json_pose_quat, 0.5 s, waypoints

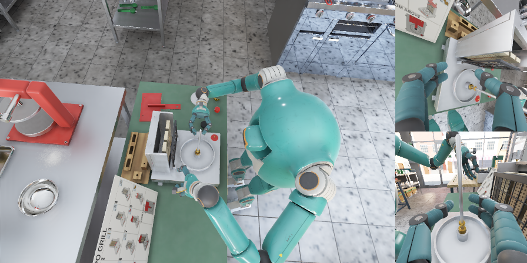R 355 -142 228, 24 97 -2, 97 -24 1, 27, tips 0 -22 145, 12 22 146, -12 21 146. L 484 84 258, 33 -55 -77, -8 -83 55, 51, tips 0 34 146, 12 -33 147, -12 -33 147. Base. Camera 508 355 1174, -13 -46 -88, -98 18 5
{"right": {"position": [0.355, -0.142, 0.228], "rotation": [0.428, -0.560, -0.442, -0.555], "gripper": 0.027, "thumb": [0.000, -0.022, 0.145], "index": [0.012, 0.022, 0.146], "middle": [-0.012, 0.021, 0.146]}, "left": {"position": [0.484, 0.084, 0.258], "rotation": [0.292, 0.940, 0.009, 0.174], "gripper": 0.051, "thumb": [0.000, 0.034, 0.146], "index": [0.012, -0.033, 0.147], "middle": [-0.012, -0.033, 0.147]}, "base": [0.000, 0.000, 0.000]}

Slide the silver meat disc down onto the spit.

{"right": {"position": [0.356, -0.172, 0.211], "rotation": [0.283, -0.712, -0.507, -0.396], "gripper": 0.045, "thumb": [0.000, -0.032, 0.145], "index": [0.012, 0.031, 0.146], "middle": [-0.012, 0.031, 0.146]}, "left": {"gripper": 0.050, "thumb": [0.000, 0.034, 0.145], "index": [0.012, -0.034, 0.147]}}
